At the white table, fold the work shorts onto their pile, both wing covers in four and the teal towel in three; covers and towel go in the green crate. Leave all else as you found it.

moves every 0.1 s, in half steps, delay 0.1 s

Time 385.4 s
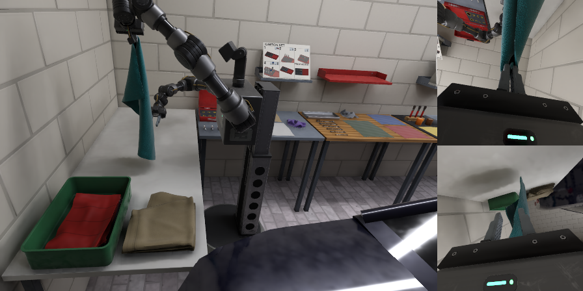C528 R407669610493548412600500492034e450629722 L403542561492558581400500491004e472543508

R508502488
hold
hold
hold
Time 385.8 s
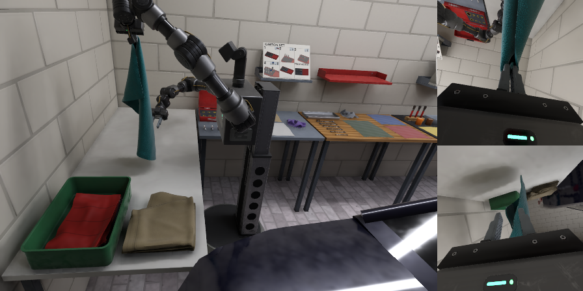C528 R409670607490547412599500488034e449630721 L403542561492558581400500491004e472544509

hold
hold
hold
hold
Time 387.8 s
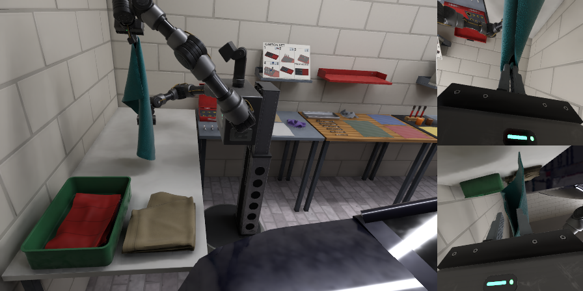C528 R400670593519521404598500519028e437639703 L403542561492558581400500491004e472544509

hold
hold
hold
hold
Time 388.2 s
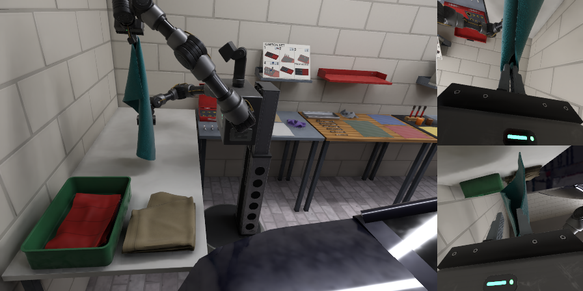C528 R400670593519521404598500519028e437639703 L403542561492558581400500491004e472544509

hold
hold
hold
hold
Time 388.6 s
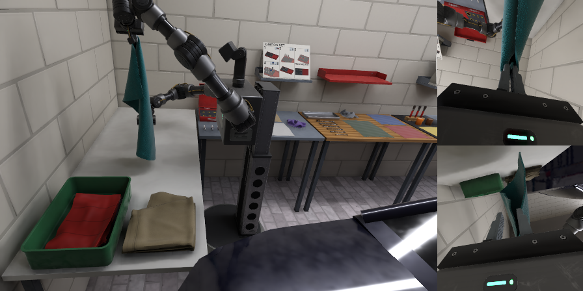C528 R400670593519521404598500519028e437639703 L403542561492558581400500491004e472544509

hold
hold
hold
hold
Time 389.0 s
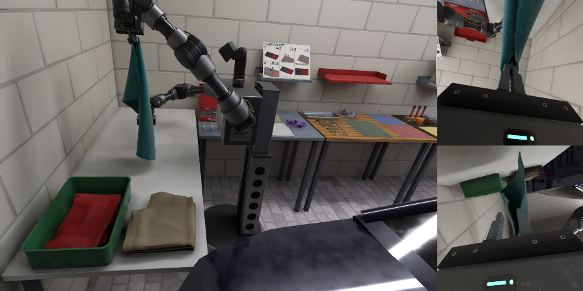C528 R400670593519521404598500519028e437639703 L403542561492558581400500491004e472544509

hold
hold
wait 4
R502500496
R502502490498500500500
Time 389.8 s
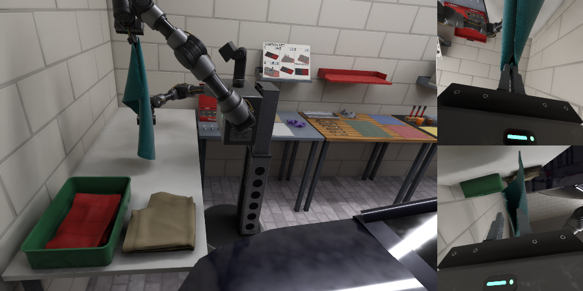C528 R400670593519521404598500519028e437639703 L403542561492558581400500491004e472544509

R502504482
R502506478498498500500
R502506474498498500500
R502508472498498498500
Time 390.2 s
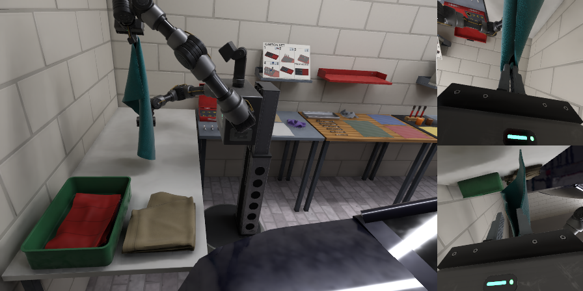C528 R401671589520520404598500520028e437641701 L403542561492558581400500491004e472544509

R502506472496500498500
R502504472496500500500
R502504472
R502504470
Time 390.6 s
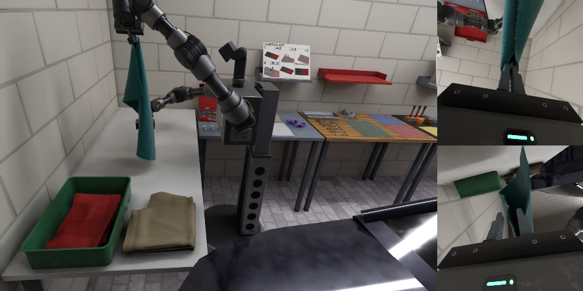C528 R401672583521517404598500521028e435644696 L403542561492558581400500491004e472544509

R502504470
R504502470
R502502472
R500502472
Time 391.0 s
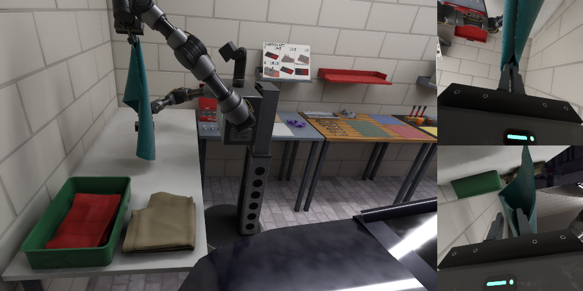C528 R402673577520517404598500521028e433645692 L403542561492558581400500491004e472544509

R500502474
R500500476
R498500480e492494484
R498500486
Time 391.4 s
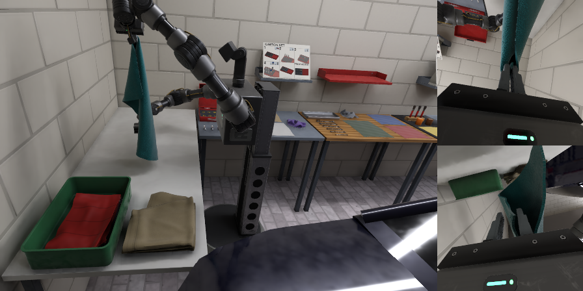C528 R402673572521517404598500521028e432646687 L403542561492558581400500491004e472544509

hold
R500500498
hold
hold
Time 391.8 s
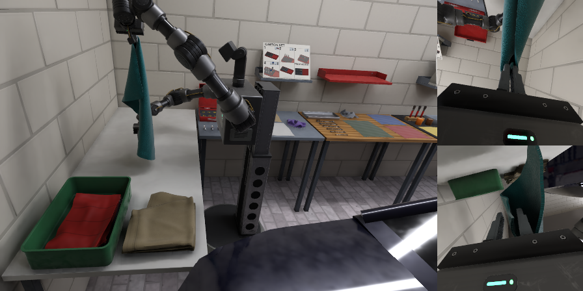C528 R401673570520517404598500521028e431645686 L403542561492558581400500491004e472543508

hold
hold
hold
hold
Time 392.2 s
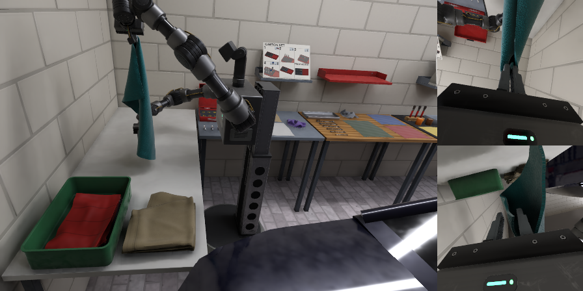C528 R401673570520517404598500521028e431645686 L403542561492558581400500491004e472543508

hold
R502500500500500500492
hold
R500500500
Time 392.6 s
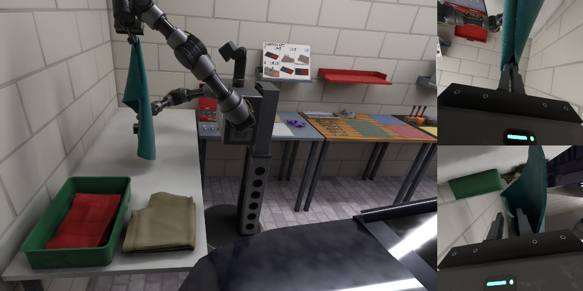C528 R401673570520517404598500521028e431645686 L403542561492558581400500491004e472543508

R500500500500500500492
hold
R500500500500500500495
hold
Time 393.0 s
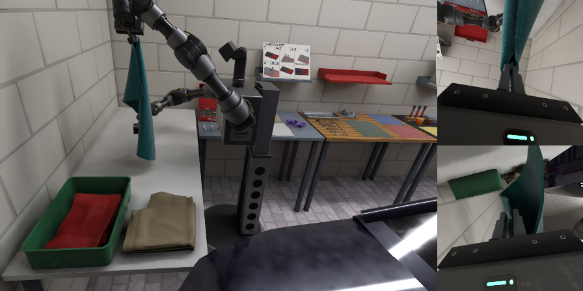C528 R401673570520517404598500521007e431645686 L403542561492558581400500491004e472543508

R500500500500500500497
hold
hold
hold
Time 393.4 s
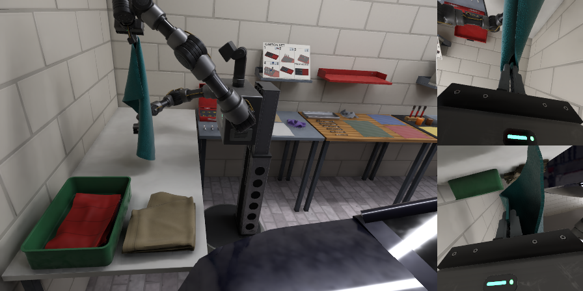C528 R401674570520517404598500521003e431645686 L403542561492558581400500491004e472543508

R502498500500500500497
hold
hold
R500500500
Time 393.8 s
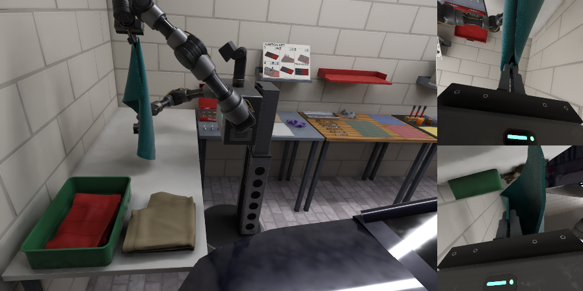C528 R401673570520517404598500521003e431645686 L403542561492558581400500491004e472543508

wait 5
R496498498 L504500502
R490498498 L508500506
R484498496502500500500 L512498510
R480496496504502500500 L518498512
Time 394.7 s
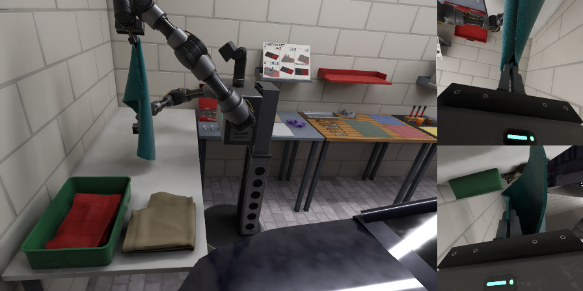C528 R400673570520517404598500521003e431645685 L404542562492558581400500491004e473543508

R476494494 L522498516
R470492492504502502500 L526500520500500498500
R464492490506504502500 L530500522500498498500
R458492490506504500500 L532500524
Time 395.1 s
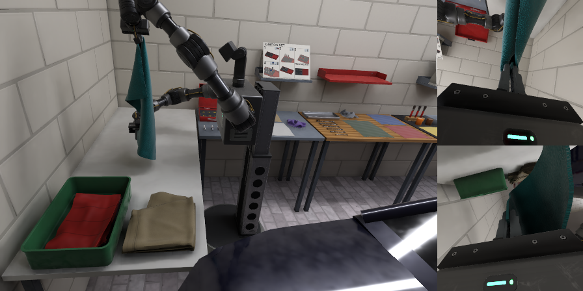C528 R394672568519520404598500519003e429643681 L409542566492558581401500490004e475542506

R458490486506504500500 L536500528
R458490486506504502500 L536500528500500500500
R460490486506504502500 L536498528502498500500
R462490488506506500500 L536498528
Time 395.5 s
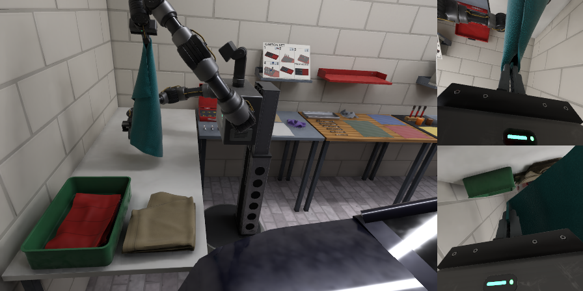C528 R385670565516524404599500517003e426639674 L416542572491558581401500489004e476542501

R464488486506506500500 L536502526
R466490486506504500500 L536504526500500500500
R466488486506504502500 L534508528500498500500
R468488484506506502500 L534512528
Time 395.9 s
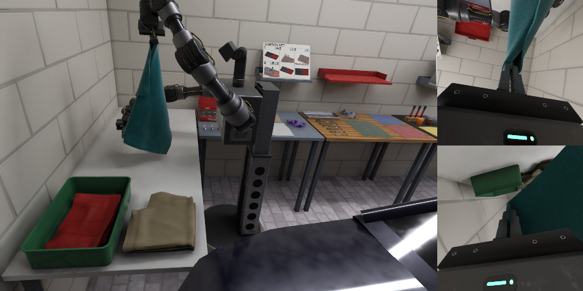C528 R378668562514528405599500514003e424634667 L423543578489558581401500487004e475545496

R470488484506506500500 L534514526
R472490484506504500500 L534514524502498498500
R476490486506504500500 L530516522
R478490488 L526514518
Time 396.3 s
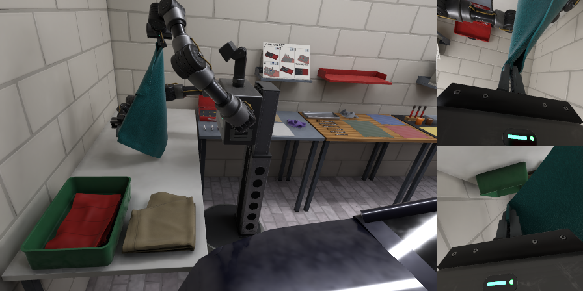C528 R372665559511531406599500512003e422630660 L429547583488558581401500485004e472549493

R482494490504504500500 L522512516
R488496490504504500500 L518508514500500500500
R490496494 L514506512
R492498496 L510504508
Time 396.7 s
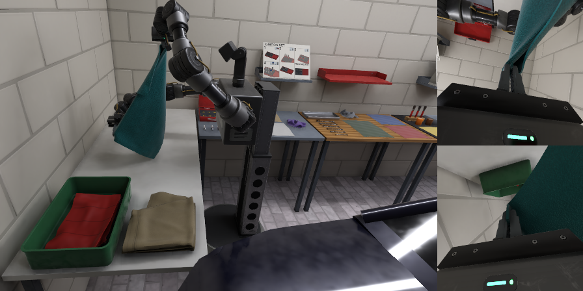C528 R368663557510533406599500510003e422627654 L433550587487558581401500485004e470552491

R496502496502502500500 L506500504
hold
R500504500
hold
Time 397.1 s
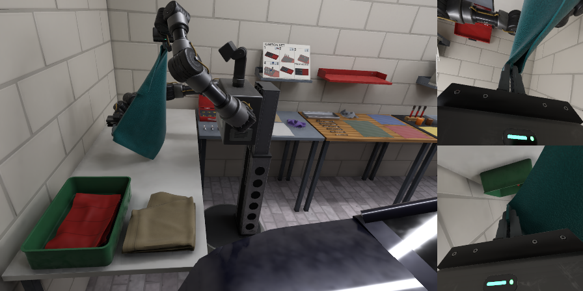C528 R368663556509534406600500510003e421626653 L434551587488558581401500485004e469553491

hold
hold
hold
hold
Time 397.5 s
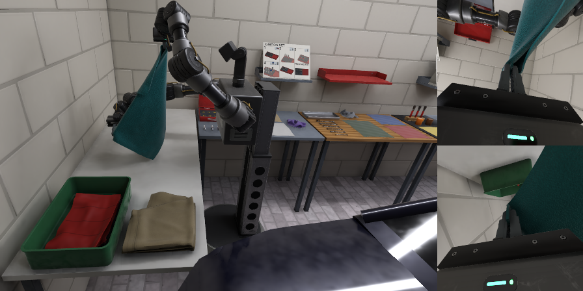C528 R368663556509534406600500510003e421626653 L434551587488558581401500485004e469553491

hold
hold
hold
hold
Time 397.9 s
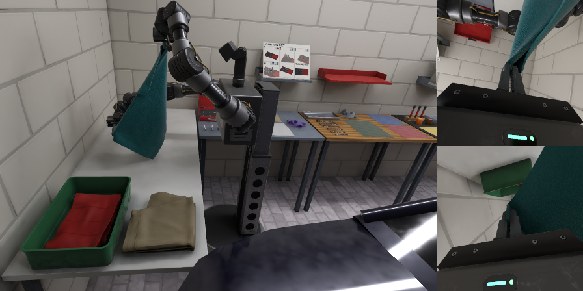C528 R368663556509534406600500510003e421626653 L434551587488558581401500485004e469553491

hold
hold
hold
hold
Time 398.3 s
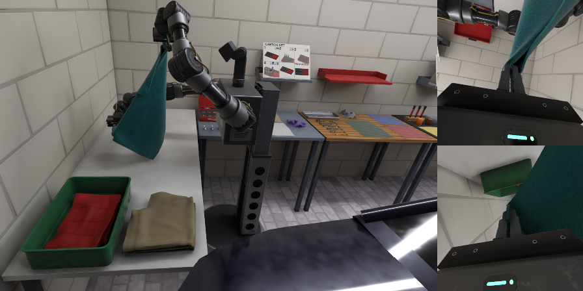C528 R368663556509534406600500510003e421626653 L434551587488558581401500485004e469553491

hold
hold
hold
hold
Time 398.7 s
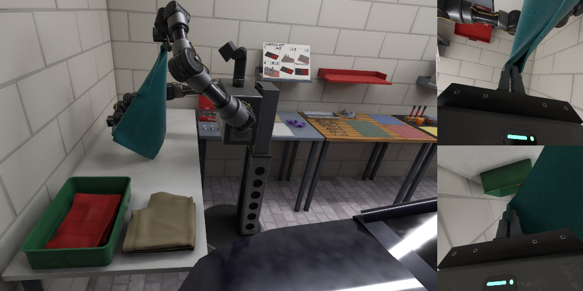C528 R368663556509534406600500510003e421626653 L434551587488558581401500485004e469553491

hold
hold
hold
hold
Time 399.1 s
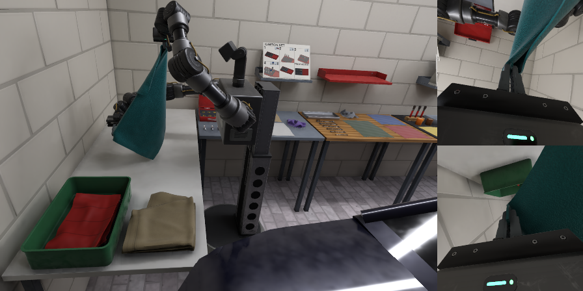C528 R368663556509534406600500510003e421626653 L434551587488558581401500485004e469553491

hold
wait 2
R498504506502502502500 L502498498
R496506514504502502500 L502498494500500500500
R494506524506502502500 L502498492498498500500
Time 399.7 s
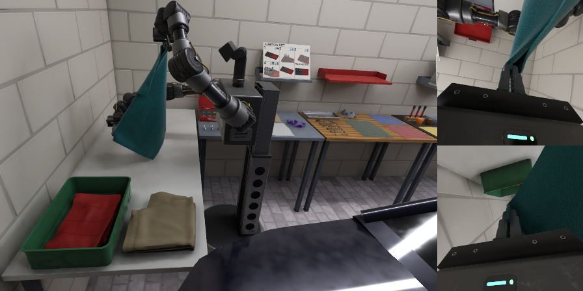C528 R368663557509534406600500510003e421626654 L434551587488558581401500485004e469553491

R492506530506502502500 L502498488498496500500
R490506540508502502500 L502498486496496500500
R490506546510502504500 L500498482496496500500
R488506556510504504500 L498500478494494500500
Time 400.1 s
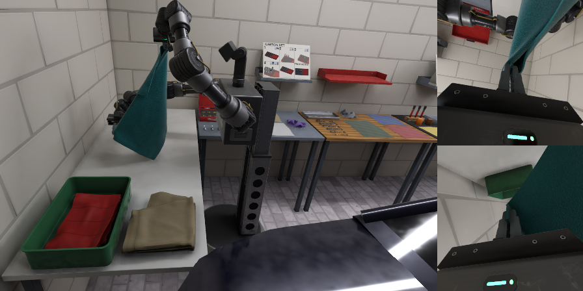C528 R366664563508538408600501509003e421625657 L434551585485560579402500482004e471552490

R486506566512504506500 L498502476492494500500
R486506572514504506500 L498504474492494502500e526484488
R486506578514504506500 L496506472492492502500e528482486
R488506580514504506500 L496506470490490500500e528482490
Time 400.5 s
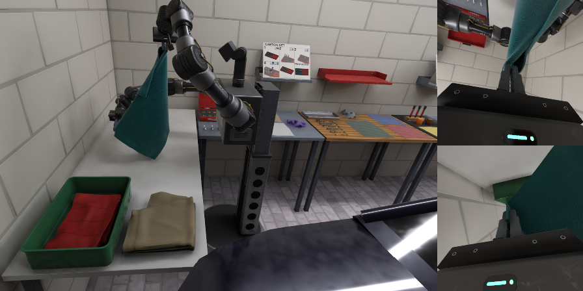C528 R363664576504545411600505507003e422621666 L433552580482564575402498478004e475549489

R486504582516504508500 L494508470490490500500e526482494
R488504584516502508500 L492510472490492502500e526484494
R490504584516502506500 L492510472490492502500e526484494
R492500582516504506500 L490512470490490500500e526484494
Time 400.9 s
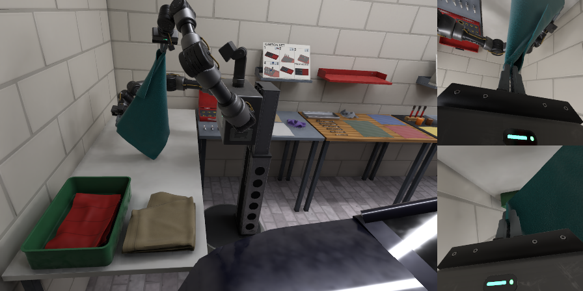C528 R360665593500554416599509506003e423616675 L432554574477569569404495472004e480546487

R492496582516504508500 L490514470490490500500
R494494582516504508500 L488518470490490502500
R496490582516504508500e518462542 L484524470490490502500e516494492
R498486580516504506500e520460542 L482528470490492502500e520492490
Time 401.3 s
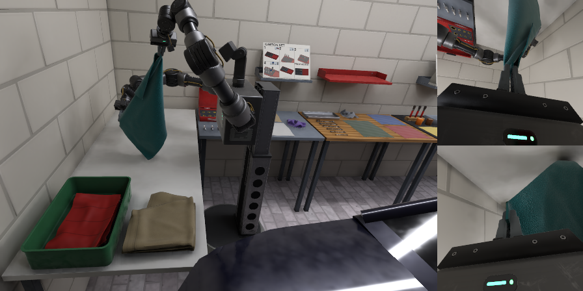C528 R358664610495563422599514505003e425610684 L430557568472574561406492466004e484544486

R502482580514502506500e520460538 L482528472490492502500
R502478578514502506500e520462538 L480532472490490502500
R502476578516504508500e522464534 L478536474488490500500
R502476578516504508500e522464530 L476538480488490500500
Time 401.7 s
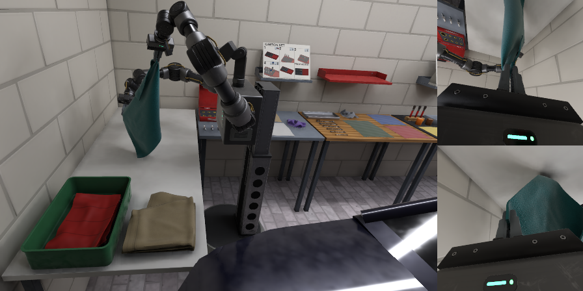C528 R357661627490570429598518504003e429601692 L426564562467578554409489461004e486543484

R502474578516504508500 L474538484488490502500
R504472578516504508500 L472540484488490502500
R508470574518502508500 L470542484488490502500
R508468572518502506500 L468546486490488502500
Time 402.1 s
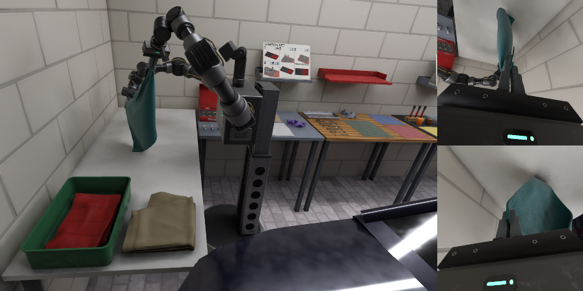C528 R358656644483577438597524504003e434594699 L420572558464582545411485456004e484543485

R510466570516504506500 L468548488490488502500
R512462570516504508500 L466552488488490502500
R514460570516502508500 L464552488488490502500
R514456570516504508500 L462554490488490502500
